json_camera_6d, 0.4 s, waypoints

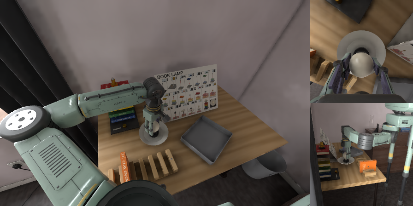R -6 123 624, 0 72 70, 65 -53 55, 55. Base. Head -20 44. Camera 622, 0 -72 -70
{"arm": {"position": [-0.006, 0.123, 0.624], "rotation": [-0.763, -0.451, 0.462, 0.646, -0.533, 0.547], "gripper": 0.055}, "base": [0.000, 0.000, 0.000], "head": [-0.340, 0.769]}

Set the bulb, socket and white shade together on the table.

{"arm": {"position": [-0.006, 0.134, 0.634], "rotation": [-0.763, -0.452, 0.461, 0.646, -0.534, 0.546], "gripper": 0.049}, "base": [0.000, 0.000, 0.000], "head": [-0.340, 0.768]}
